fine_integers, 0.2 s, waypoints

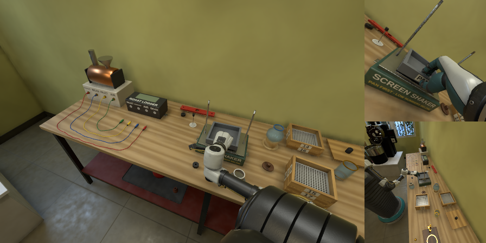R 339 -584 107, 11 -49 -86, 37 -78 50, 9, tips 15 34 124, 24 57 126, 6 58 126, -10 43 56, -22 41 51. Base. Head -42 40. Camera 58 -63 730, 56 -51 -65, -67 -74 0
33901,-58410,10709,25529,5408,141,864,1549,3397,12417,2448,5715,12566,592,5807,12551,-1031,4296,5613,-2187,4145,5130,0,0,0,-7330,6975

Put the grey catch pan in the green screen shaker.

34475,-58566,10685,25458,5357,275,0,1875,5014,11909,2216,4707,12184,535,4782,12008,-1067,4253,5558,-2111,4056,5207,0,2,3,-7322,6977
